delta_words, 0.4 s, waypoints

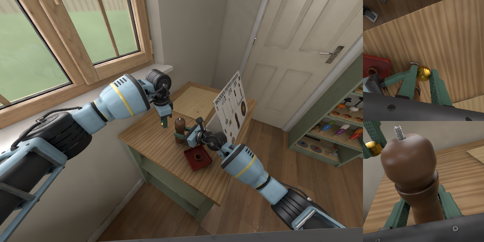R -11 486 426, -77 33 54, 58 0 82, 46. L -83 404 406, -1 100 0, -42 0 91, 23. Base. Camera 566, 0 69 72, 100 0 0

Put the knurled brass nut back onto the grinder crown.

R right 0 tipaway 0 close 10 L right 54 up 64 away 12 cw 1 close 23 B500500500
